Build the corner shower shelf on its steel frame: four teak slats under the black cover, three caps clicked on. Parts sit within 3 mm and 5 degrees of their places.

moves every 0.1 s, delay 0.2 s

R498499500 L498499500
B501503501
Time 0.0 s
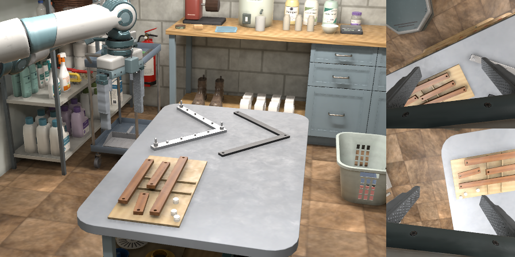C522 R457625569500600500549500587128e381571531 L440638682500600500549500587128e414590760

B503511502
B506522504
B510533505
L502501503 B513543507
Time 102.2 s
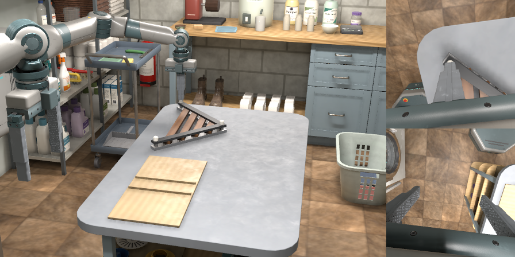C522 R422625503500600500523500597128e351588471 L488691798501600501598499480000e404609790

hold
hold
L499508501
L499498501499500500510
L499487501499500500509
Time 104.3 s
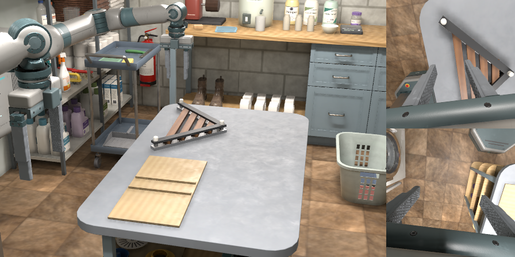C522 R423625504500600500523500597128e351588471 L484659774501600500598499480060e401606792

hold
hold
hold
hold
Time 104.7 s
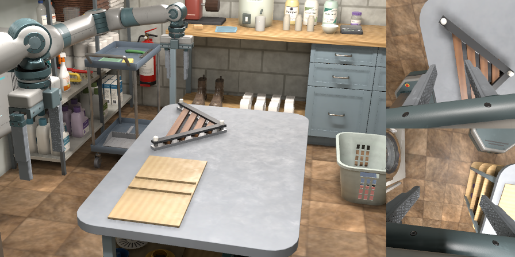C522 R423625504500600500523500597128e351588471 L484659774501600500598499480060e401606791

hold
hold
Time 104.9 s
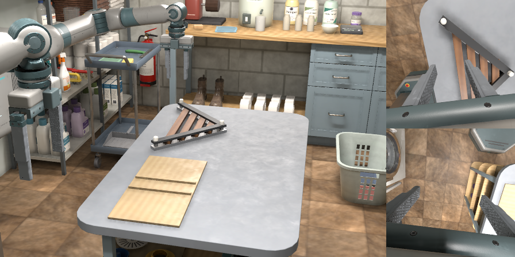C522 R423625504500600500523500597128e351588471 L484659774501600500598499480060e401606791

hold
hold
hold
hold
hold
hold
hold
hold
hold
hold
hold
L499499500
done
